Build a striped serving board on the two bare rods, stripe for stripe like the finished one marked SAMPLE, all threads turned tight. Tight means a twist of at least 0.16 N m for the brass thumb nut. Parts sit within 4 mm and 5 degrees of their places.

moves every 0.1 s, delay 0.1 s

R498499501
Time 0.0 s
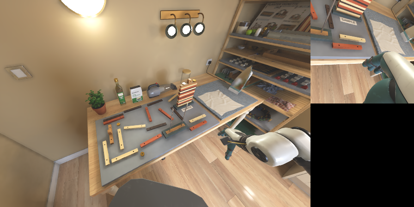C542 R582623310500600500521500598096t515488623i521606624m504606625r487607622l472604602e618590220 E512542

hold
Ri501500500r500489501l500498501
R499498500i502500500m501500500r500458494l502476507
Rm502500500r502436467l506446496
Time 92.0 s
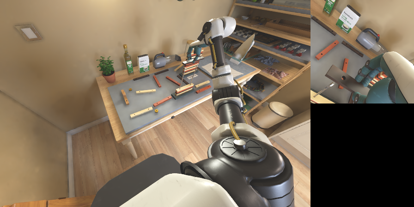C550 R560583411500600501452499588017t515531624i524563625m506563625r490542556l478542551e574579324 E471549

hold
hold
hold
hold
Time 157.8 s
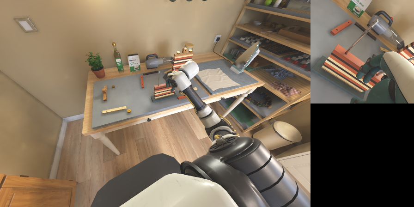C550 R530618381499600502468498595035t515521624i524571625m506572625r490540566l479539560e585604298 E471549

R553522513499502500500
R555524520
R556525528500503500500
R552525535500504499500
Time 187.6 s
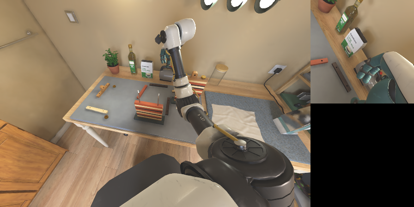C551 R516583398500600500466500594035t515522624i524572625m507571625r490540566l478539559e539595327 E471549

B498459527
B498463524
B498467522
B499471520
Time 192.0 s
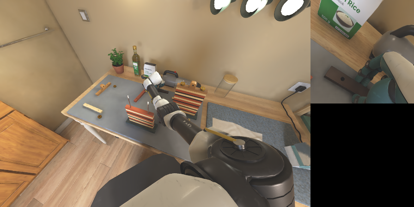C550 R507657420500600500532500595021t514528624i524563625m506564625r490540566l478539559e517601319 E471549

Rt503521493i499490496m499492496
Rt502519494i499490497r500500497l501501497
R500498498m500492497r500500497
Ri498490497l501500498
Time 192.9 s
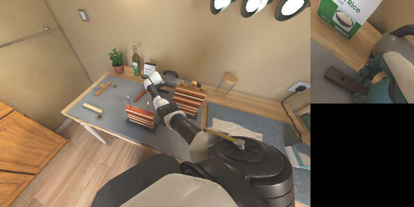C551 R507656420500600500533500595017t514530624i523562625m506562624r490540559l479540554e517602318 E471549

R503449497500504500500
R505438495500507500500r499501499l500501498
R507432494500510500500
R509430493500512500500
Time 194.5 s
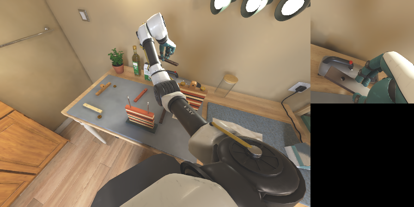C551 R516584414500600500566500575017t514530624i523562625m506562624r490543556l478542551e513578330 E471549

B494502505
B484505512
B472509521
B461512529
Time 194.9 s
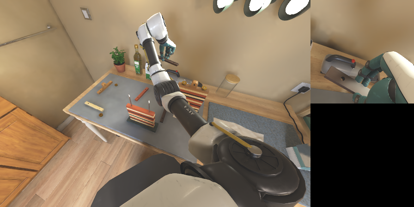C551 R517584413500600499566500575017t515530624i523562625m506562624r490543556l478542551e513579327 E471549

B451515536
B443517542
B439518546
B436518548
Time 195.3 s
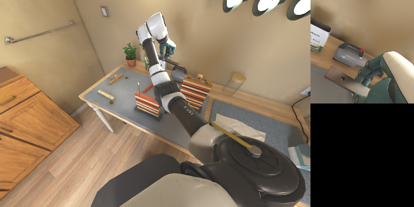C551 R517583414500600500566500575017t514530624i523562625m506562624r490543556l478542551e513579329 E471549

B435518548
B436518548
B441517544
B447515540
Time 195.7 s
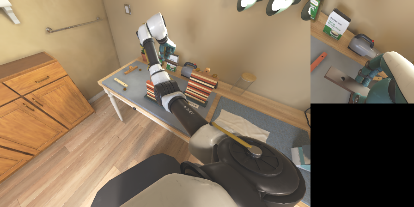C550 R517583415500600500566500575017t514530624i523562625m506562624r490543556l478542551e513578331 E471549

B455513534
B465511527
B477508517
B488504509
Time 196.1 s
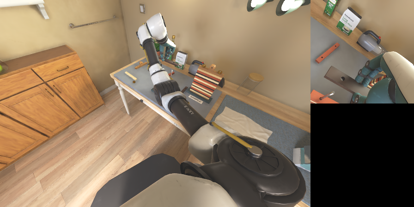C550 R517583415500600500566500575017t514530624i523562625m506562624r490543556l478542551e513578331 E471549

hold
hold
hold
hold
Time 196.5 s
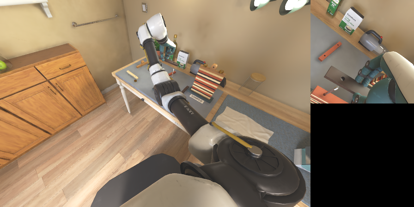C551 R516584415500600500566500575017t514530624i523562625m506562624r490543556l478542551e513578329 E471549

hold
hold
hold
hold
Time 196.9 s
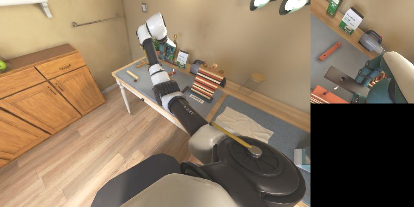C551 R516584415500600500566500575017t514530624i523562625m506562624r490543556l478542551e513579330 E471549

hold
hold
R502505494501502500500
R504512490501503501500
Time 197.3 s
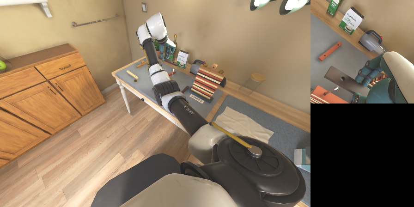C551 R517584414500600500567500574017t514530624i523562625m506562624r490543556l478542551e513579329 E471549

R504516491
R502512495
R500508498
R499507499
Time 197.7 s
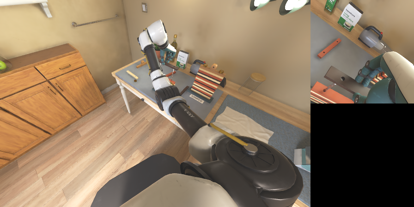C551 R518590412499600501568500573017t514530624i523562625m506562624r490543556l478542551e514585328 E471549

R499506499
R499505498
R499502498
hold
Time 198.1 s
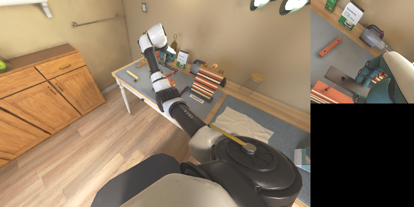C551 R517592412499600501568500573017t514530624i523562625m506562624r490543556l478542551e515586327 E471549

hold
hold
R501498499499500501500
R502501500497501503500
R502517500
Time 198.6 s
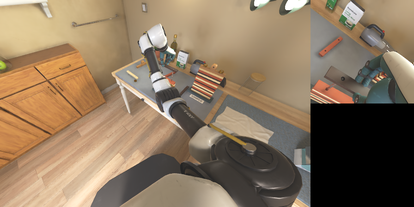C551 R518593413498600499568502573017t514530624i523562625m506562624r490543556l478542551e515586327 E471549

R500532500
R499529499
R499512499
hold
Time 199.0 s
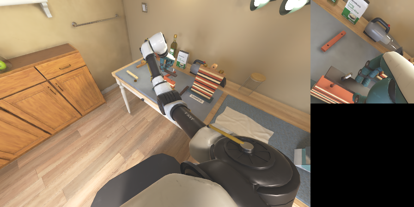C551 R518603413496600498569504572017t514530624i523562625m506562624r490543556l478542551e517590325 E471549

hold
R499508497501499499500
R498518496502499498500
R498524496502500498500
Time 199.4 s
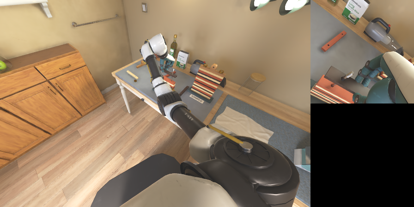C551 R518606413498600499568503573017t514530624i523562625m506562624r490543556l478542551e517593324 E471549

R499522498
R500517499
R500513499t501514496i499492497m500494498
Rt500505499i500497499m500498499
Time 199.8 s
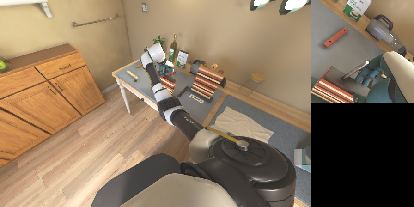C551 R517614412498600500569501573017t514530624i524562625m507563625r490543556l478542551e517597322 E471549

R499501498t500499500i500501500m500501500
Rt500497500i500503500m500503500
Rt500495500i500505500m500505500
Rt501495500i500507500m500506500r500498504l500499503
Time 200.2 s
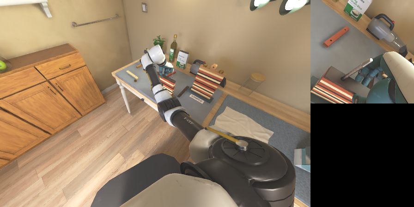C551 R517615412498600500569501573023t514527624i524565625m507566625r490543556l478542551e517597322 E471549

Rr500499503
Rr500498507l501498506
Rr500499504l500499503
Rm500500501r500500504
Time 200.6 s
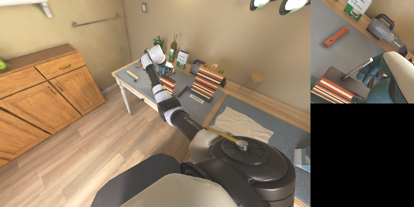C551 R517615412498600500569501573032t515523624i524570625m507570625r490541562l478540556e517597322 E471549

Rr500500502l500500502
Rr500500502
Rr500500502
Rr500500502l501500502
R500492499t500499501i500501501m500502500r500499501
R500483499r500499501
R500468498i500501500
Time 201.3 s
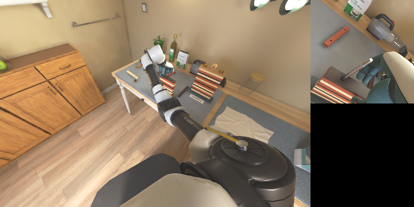C551 R517613412498600500569501573034t515522624i524571626m507571626r490541566l479539559e517596322 E471549

R500454498
R499444498
R499441498
R499449498
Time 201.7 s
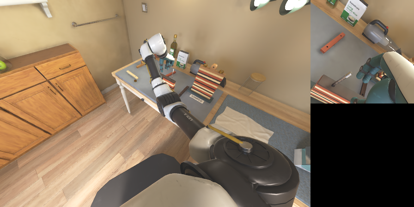C551 R517596412498600500569501573035t515522625i524572625m507572626r490540566l479539559e515587327 E471549

R500461499
R500476499
R500488498
hold
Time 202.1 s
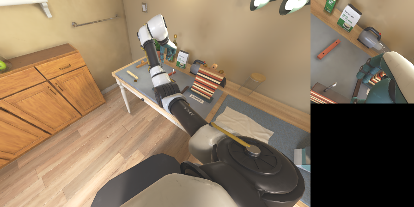C551 R517583412498600500569501573035t515522625i524572625m507572626r490540566l479539559e513580329 E471549

hold
R499498499
hold
hold
hold
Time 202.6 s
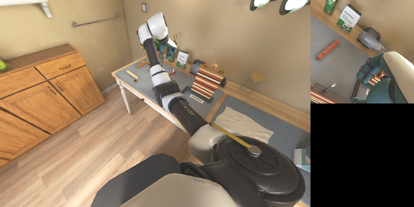C551 R517583412498600500569501573035t515522625i524572625m507572626r490540566l479539559e513580329 E471549

R500498498 B504494497
B511484491
B519472484
B525462478
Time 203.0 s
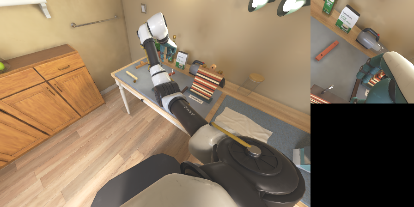C550 R518582413499600501569500573035t515522625i524572625m507572626r490540566l479539559e517580334 E471549

B530453473
B534448470
B535446469
B535447470
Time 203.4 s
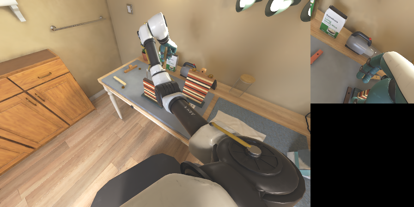C551 R518583413498600500569501573035t515522625i524572625m507572626r490540566l479539559e517580332 E471549

B532451472
B528457475
B522467481
B515478487
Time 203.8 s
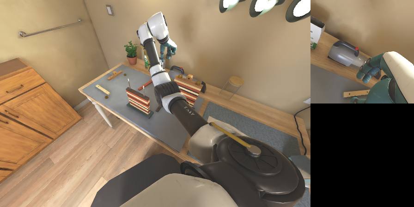C551 R517583412498600500569502573035t515522625i524572625m507572626r490540566l479539559e514580329 E471549

B508489493
hold
hold
hold
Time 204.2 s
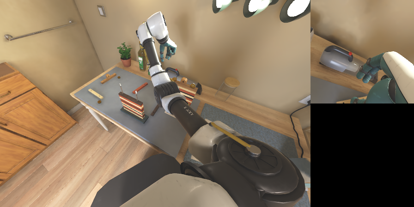C551 R517583411498600500569501573035t515522625i524572625m507572626r490540566l479539559e512580328 E471549

hold
hold
hold
hold
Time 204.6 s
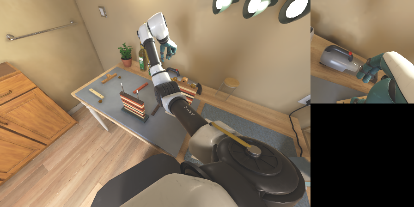C551 R518583413498600500569501573035t515522625i524572625m507572626r490540566l479539559e513580329 E471549

hold
hold
hold
R503509497497497498500
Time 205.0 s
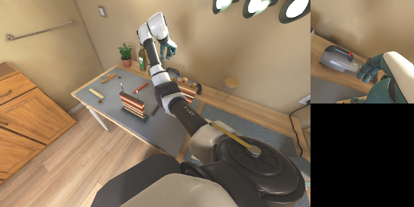C551 R517583412498600500569501573035t515522625i524572625m507572626r490540566l479539559e513580329 E471549

R507522494492493494500
R512540490487489490500
R516553487484486486500
R518563485482484483500
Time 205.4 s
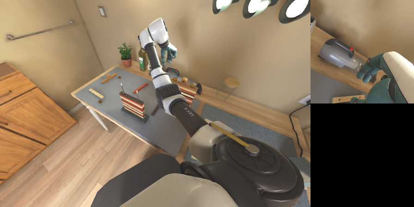C551 R521594410508599489561504579035t515522625i524572625m507572626r490540566l479539559e516586327 E471549

R519566484482483481500
R518566484483484480500
R518566483485484479500
R518564483487485478500
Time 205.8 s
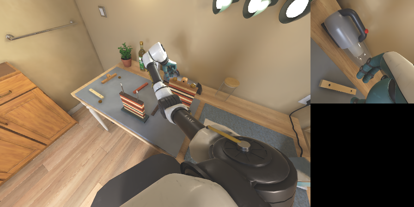C551 R529619404536588471545511589035t515522625i524572625m507572626r490540566l479539559e518598321 E471549

R517561484489486479500
R514549487492489483500
R509534490495492488500
R504517494498496493500
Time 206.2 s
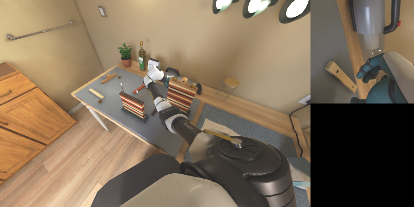C551 R537641398562571468532514594035t515522625i524572625m507572626r490540566l479539559e520607314 E471549

hold
R500498499
hold
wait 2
R503502499
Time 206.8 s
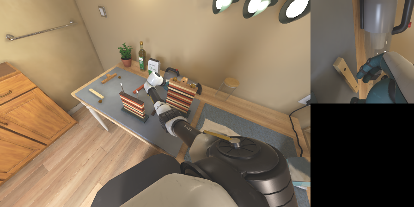C551 R538644398566568468531514594035t515522625i524572625m507572626r490540566l479539559e520608313 E471549

R505508500
R505514500500501500500
R502516500
R500515499
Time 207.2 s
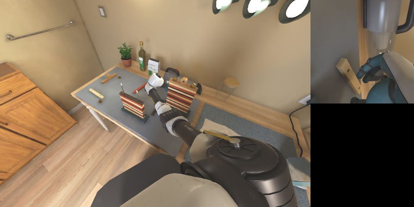C551 R539649398566568468532514594035t515522625i524572625m507572626r490540566l479539559e520607314 E471549

R499512499
R499506499
R499503499
R497502498
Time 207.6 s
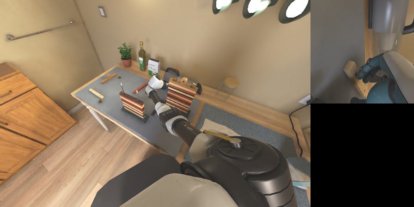C550 R539652399566568468532513594034t515522625i523570625m507572626r490540566l479539559e520607315 E471549

R496502498i501502501
R494501499
R493501499500500502500i502503501
R492501499500500504500
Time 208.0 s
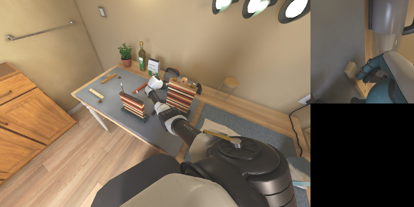C550 R537652399565569468532513594034t515522625i523570625m507572626r490540566l479539559e518606315 E471549

R492500499500500504500
R491499500500500504500i502503501
R489499500500500505500
R488499500500500506500i502502500
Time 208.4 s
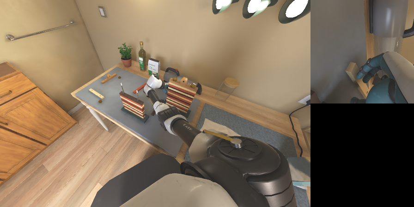C550 R534652400562572469531514594035t515522625i524572626m507572626r490540566l479539559e518606315 E471549

R486499500500500507500
R483500501500500508500
R481500502500500508500
R480499502500500509500
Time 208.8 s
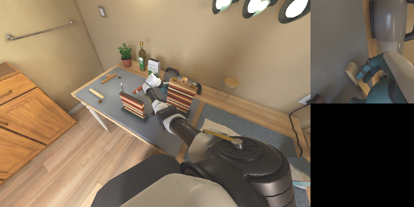C550 R528652401555578469530516594035t515522625i524571625m507572626r490540566l479539559e516604316 E471549

R479499501501500509500
R480499501501500509500i502503500
R480500502501500509500
R480499502500500509500
